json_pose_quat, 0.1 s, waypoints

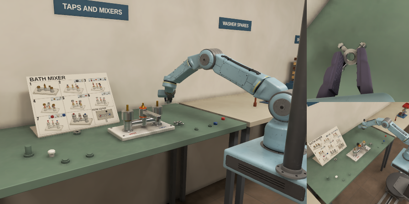R 829 -40 77, 55 -47 -69, -65 -76 -1, 23. Base. Camera -380 953 397, 80 -57 -21, -58 -82 1
{"arm": {"position": [0.829, -0.040, 0.077], "rotation": [0.134, 0.862, -0.321, 0.369], "gripper": 0.023}, "base": [0.000, 0.000, 0.000]}

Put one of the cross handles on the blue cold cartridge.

{"arm": {"position": [0.777, 0.015, 0.105], "rotation": [0.139, 0.859, -0.332, 0.363], "gripper": 0.001}}
